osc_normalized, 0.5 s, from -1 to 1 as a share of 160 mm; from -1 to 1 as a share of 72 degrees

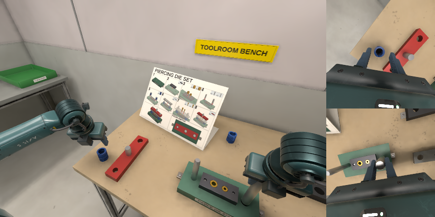R 376 -191 996, 31 -9 -95, -26 -97 0, 24. L 444 357 951, 32 7 -95, 22 -98 0, 51. Base. Camera 116 19 1388, 80 18 -57, 22 -98 0

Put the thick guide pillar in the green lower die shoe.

[0.004, -0.002, -0.047, 0.000, 0.000, 0.000, 0.98, 0.000, 0.000, 0.000, 0.000, 0.000, 0.000, 0.08, 0.000, 0.000, 0.000]
